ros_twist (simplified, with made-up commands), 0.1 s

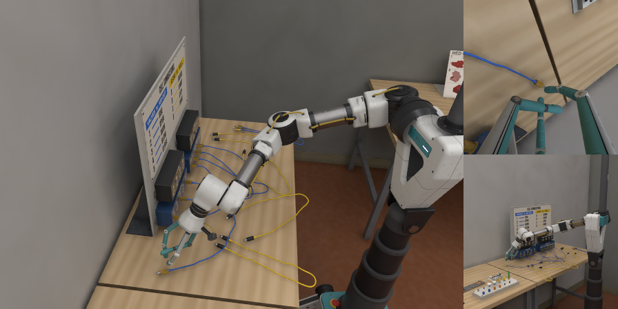R 786 60 64, 47 18 -87, 81 32 50, 35, tips 0 41 169, 13 8 199, -14 8 200. Base. Camera 663 789 1052, -7 -79 -61, -100 7 3

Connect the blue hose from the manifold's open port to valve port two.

twist: {linear: {x: -0.010, y: 0.010, z: -0.101}, angular: {x: 0.01, y: 0.01, z: -0.30}}
gripper: {position: 0.035}
thumb: {thumb_x: 0.000, thumb_y: 0.000, thumb_z: 0.000}
index: {index_x: 0.000, index_y: 0.000, index_z: 0.000}
middle: {middle_x: 0.000, middle_y: 0.000, middle_z: 0.000}
cmd_vel: {linear: {x: 0.000, y: 0.000}, angular: {z: 0.00}}
